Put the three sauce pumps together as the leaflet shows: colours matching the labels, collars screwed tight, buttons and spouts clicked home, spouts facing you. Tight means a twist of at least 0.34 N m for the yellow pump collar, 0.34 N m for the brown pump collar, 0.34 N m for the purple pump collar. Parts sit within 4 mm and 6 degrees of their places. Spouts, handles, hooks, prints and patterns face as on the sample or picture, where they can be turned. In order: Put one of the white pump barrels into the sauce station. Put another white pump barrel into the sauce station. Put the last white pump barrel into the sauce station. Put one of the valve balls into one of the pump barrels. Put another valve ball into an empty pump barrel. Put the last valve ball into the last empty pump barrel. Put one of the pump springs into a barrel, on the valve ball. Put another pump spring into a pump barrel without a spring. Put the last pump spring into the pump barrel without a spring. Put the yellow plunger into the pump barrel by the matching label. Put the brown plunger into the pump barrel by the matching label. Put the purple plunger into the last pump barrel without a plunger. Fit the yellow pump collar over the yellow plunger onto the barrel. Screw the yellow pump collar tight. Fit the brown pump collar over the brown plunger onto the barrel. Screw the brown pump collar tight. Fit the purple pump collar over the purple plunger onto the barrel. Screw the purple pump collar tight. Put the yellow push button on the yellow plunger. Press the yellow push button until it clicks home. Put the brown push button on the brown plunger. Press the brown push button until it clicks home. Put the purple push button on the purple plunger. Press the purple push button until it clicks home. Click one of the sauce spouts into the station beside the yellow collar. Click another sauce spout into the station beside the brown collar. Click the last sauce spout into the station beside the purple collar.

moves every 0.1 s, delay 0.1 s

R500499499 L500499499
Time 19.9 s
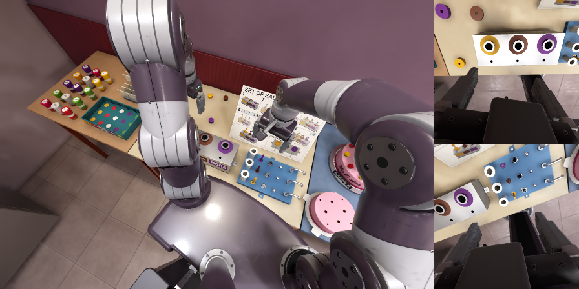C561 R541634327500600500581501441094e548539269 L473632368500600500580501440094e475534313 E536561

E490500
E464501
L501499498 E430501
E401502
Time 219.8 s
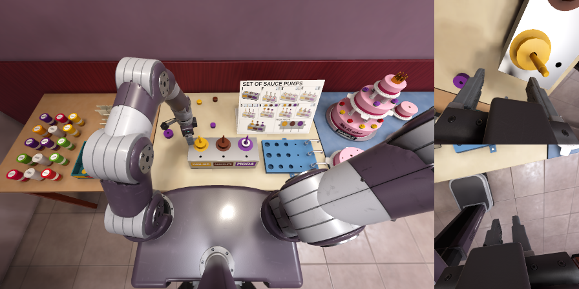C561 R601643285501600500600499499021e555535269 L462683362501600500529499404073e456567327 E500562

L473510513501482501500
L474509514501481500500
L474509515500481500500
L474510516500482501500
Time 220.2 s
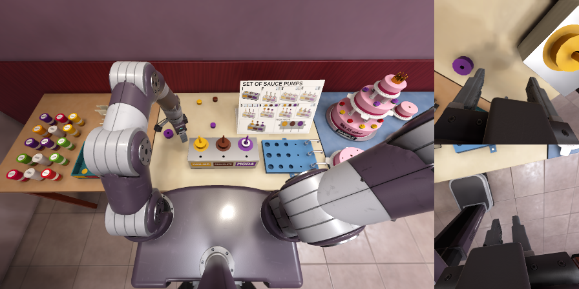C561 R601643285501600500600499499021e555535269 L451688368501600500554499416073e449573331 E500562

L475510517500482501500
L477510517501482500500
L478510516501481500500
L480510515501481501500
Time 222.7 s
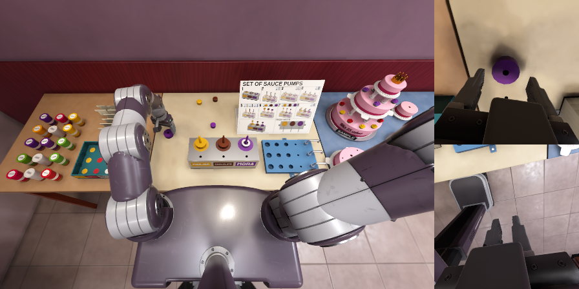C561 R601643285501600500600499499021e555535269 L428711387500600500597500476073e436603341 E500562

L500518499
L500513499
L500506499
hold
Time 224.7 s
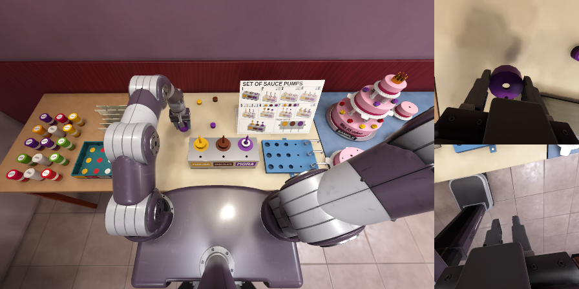C561 R601643284501600500600499499021e555535269 L458695384500600500599500510054e454586338 E500562

L548475493500487500500
L548475491500487500500
L548475489499487499500
L547476488499486499500
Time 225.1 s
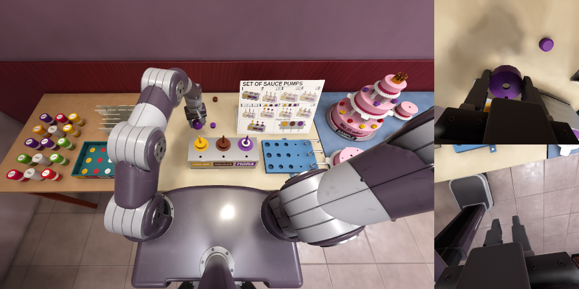C561 R601643284501600500600499499021e555535269 L478685381499600500596500529054e466578334 E500562

L546476486500486499500
L545476483500487499500
L545475481499487500500
L544476479499487500500
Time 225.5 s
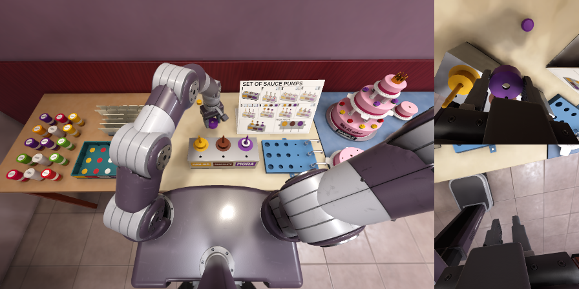C561 R601643285501600500600499499021e555535269 L498675374500600500588500547054e476572327 E500562

L543476477500486499500
L542476476500486499500
L542478476499485500500
L542481476499484500500
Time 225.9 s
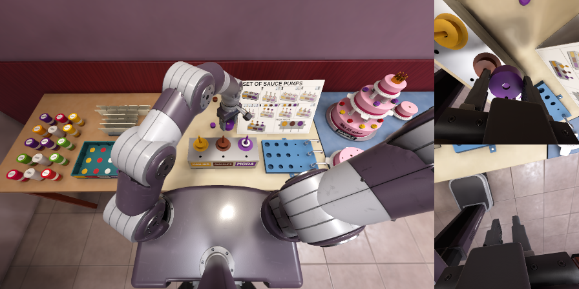C561 R600643285501600500600499499021e555535269 L516666364500600500576500565054e485566319 E500562

L540487476500484499500
L537495478500485499500
L529505483500487499500
L517514489499490500500
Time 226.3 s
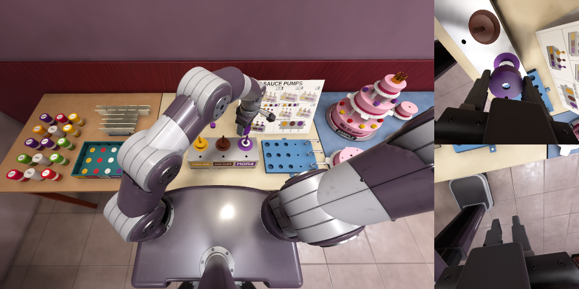C561 R600643285501600500600499499021e555535269 L531663356500600500561500580054e492566314 E500562

L508515495500493500500
L502508498500497499500
hold
hold
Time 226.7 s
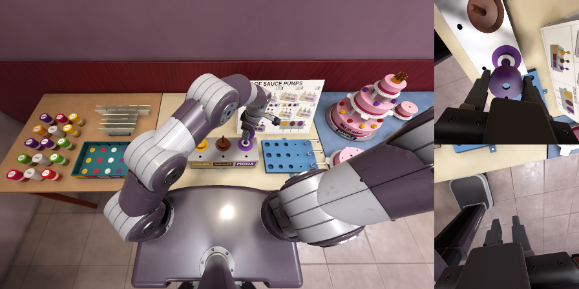C561 R600643285501600500600499499021e555535269 L533668354500600500555500583054e494569314 E500562

hold
hold
hold
L498499499
hold
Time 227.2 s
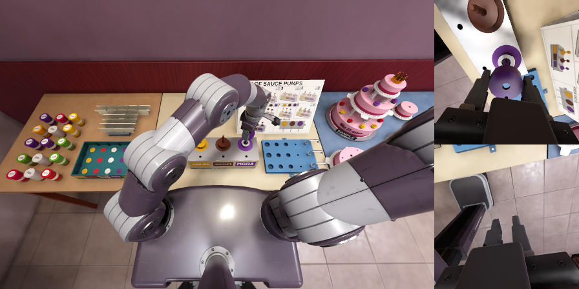C561 R600643285501600500600499499021e555535269 L533668354500600500556500583054e494569314 E500562

hold
hold
L499505499
L499510498
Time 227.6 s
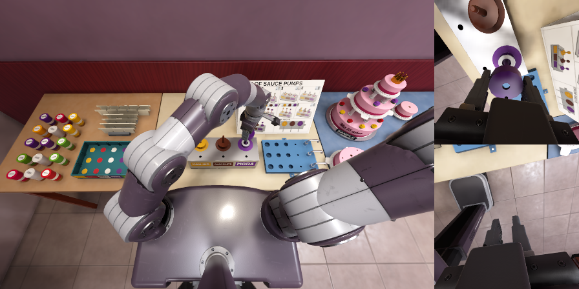C561 R600643285501600500600499499021e555535269 L533668354500600500556500583054e494569314 E500562

L499512498
L500510499
L499506499
L499501499
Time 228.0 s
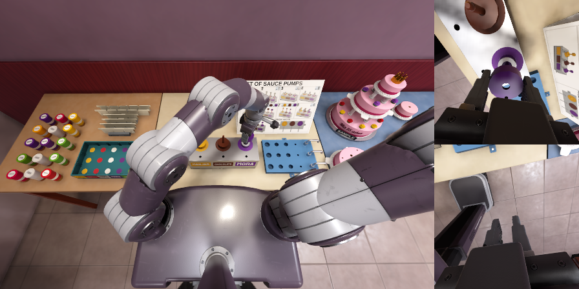C561 R600643285501600500600499499021e555535269 L533673354500600500556500583054e495572315 E500562

L499499499
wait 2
L499503499
L498507500
L498510500
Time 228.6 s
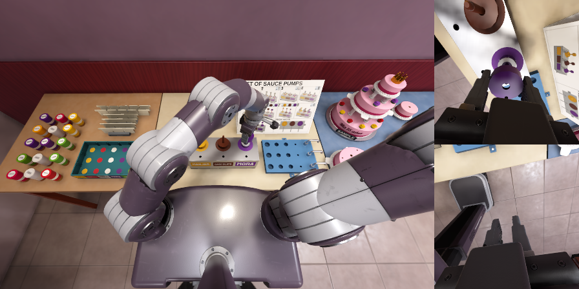C561 R600643285501600500600499499021e555535269 L533674354500600500556500583054e496573316 E500562

L499510499
L499506499
L499502499
hold
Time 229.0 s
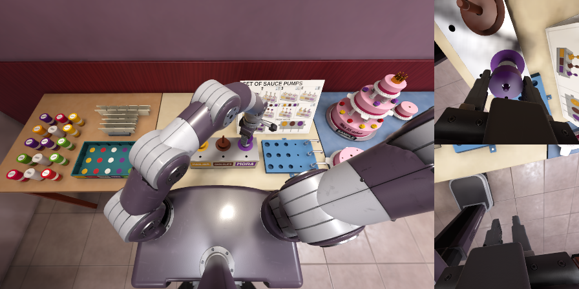C561 R600643285501600500600499499021e555535269 L533677354500600500556500583054e496575316 E500562

hold
L499506500
L500513500
L500518500
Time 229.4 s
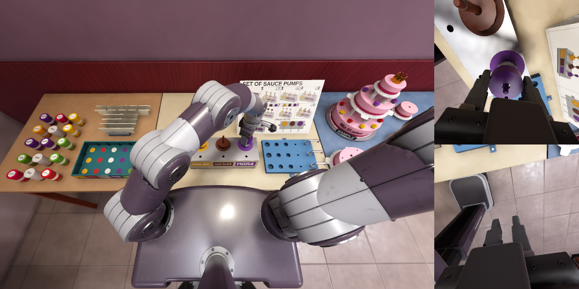C561 R600643285501600500600499499021e555535269 L533680354500600500556500583054e497577317 E500562

L500518499
L499514499
L499510499
L499504499
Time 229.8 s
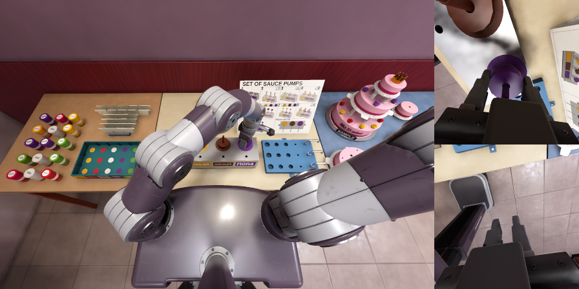C561 R600643285501600500600499499021e555535269 L533687354500600500556500583054e498582318 E500562

L499501499500502500500
L499499499500512500500
L499499499500524500500
L499499499500537500500
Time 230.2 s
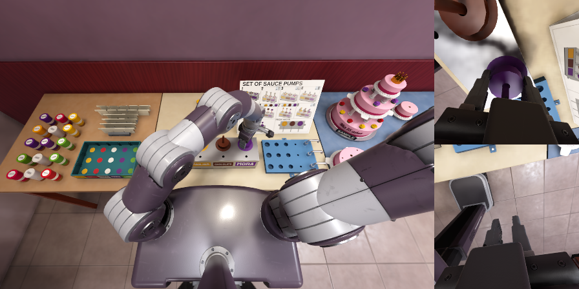C561 R600643285501600500600499499021e555535269 L533687354500600500569500572054e498582318 E500562

L499499499500547500500
L499499499500551500500
L499499499500552499500
L498500499500552499500
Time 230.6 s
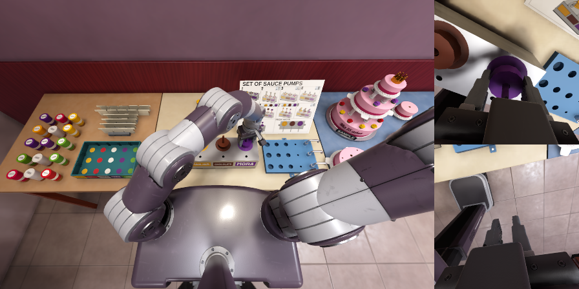C561 R600643285501600500600499499021e555535269 L533687354500600500600500509054e498582318 E500562

L498500499500552500500
L498499498500553500500
L498499498500553500500
L498499498500553500500
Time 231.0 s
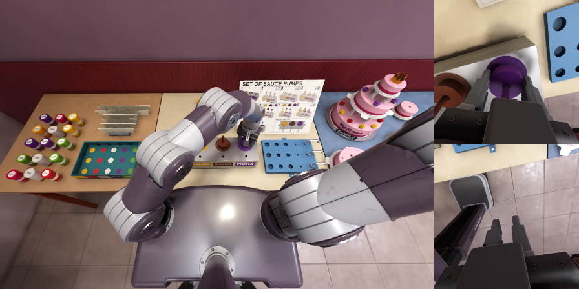C561 R600643284501600500600499499021e554535269 L533688354500600500578500438054e498582318 E500562

L497499498500553500500
L497499499500553500500
L497499499500553500500
L497499499500553500500
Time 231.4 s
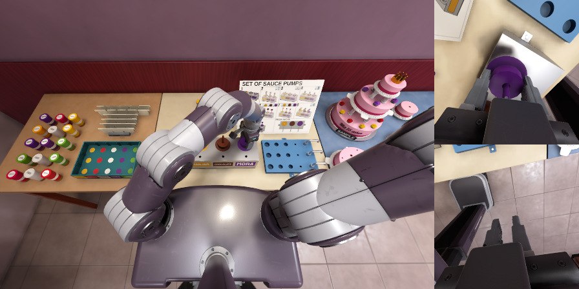C561 R600643285501600500600499499021e554535269 L533688354500600500513500401054e498583318 E500562

L497499499500553500500
L497499499500553500500
L497499499500553499500
L497499500500553499500
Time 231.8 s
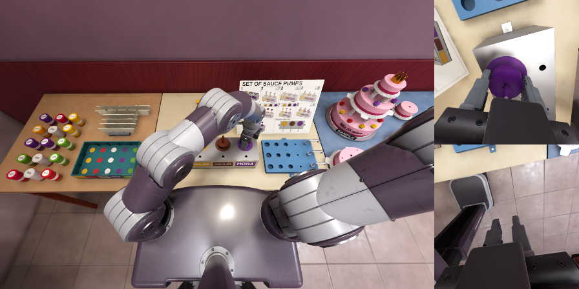C561 R600643285501600500600499499021e554535269 L533688354500600500440500420054e498583318 E500562

L497499500500552500500
L497499500501553500500
L497499500501553499500
L498499500500552499500
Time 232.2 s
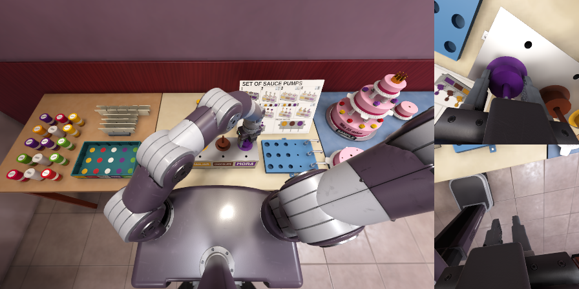C561 R600643285501600500600499499021e554535269 L533688354500600500401500484054e498583318 E500562

L498499500500551499500
L498499500500543499500
L498499500500532499500
L498499500500519499500
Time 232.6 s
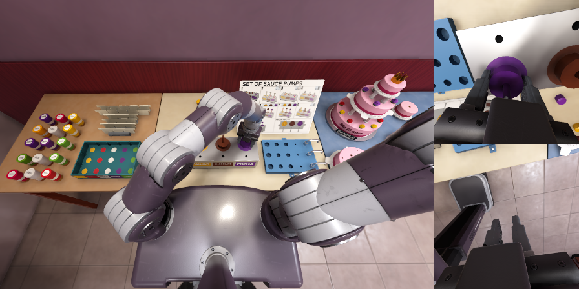C561 R600643285501600500600499499021e554535269 L533688354499600500410499545054e498583318 E500562

hold
hold
hold
L499499500500500499510
hold
